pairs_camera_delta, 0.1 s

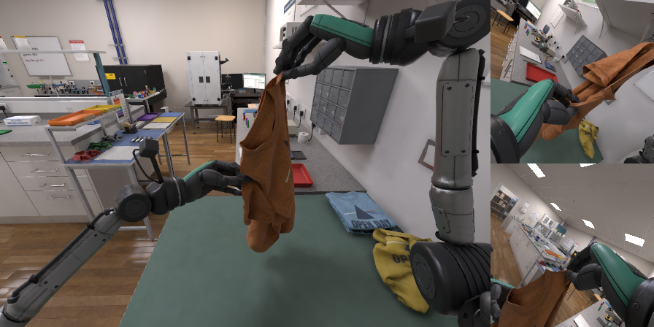R 73 -165 361, -62 41 66, -55 -84 1, 0, tips 17 44 122, 20 59 126, 4 55 124, -12 51 122, -28 53 110. L 4 35 435, 99 16 4, -4 48 -87, 0, tips 17 -48 121, 29 -54 126, 4 -51 123, -13 -48 122, -27 -50 109. Base. Head 0 26. Camera 1448, 0 -89 -47

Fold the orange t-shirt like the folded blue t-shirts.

R: position x=+14 y=+13 z=+1 rotation rx=-5.0 ry=-1.0 rz=+4.0 thumb thumb_x=+2 thumb_y=+22 thumb_z=-11 index index_x=+0 index_y=-18 index_z=-7 middle middle_x=+1 middle_y=-6 middle_z=-3 ring ring_x=+0 ring_y=+0 ring_z=+0 little little_x=+0 little_y=+0 little_z=+0 | L: position x=-17 y=-13 z=-5 rotation rx=+4.0 ry=-2.5 rz=+3.8 thumb thumb_x=+2 thumb_y=-20 thumb_z=-12 index index_x=-9 index_y=+17 index_z=-7 middle middle_x=+0 middle_y=+5 middle_z=-2 ring ring_x=+0 ring_y=+0 ring_z=+0 little little_x=+0 little_y=-1 little_z=+0 | base forward=+0 left=+0 turn_left=+0.0 | head pan=+0.0 tilt=+0.1
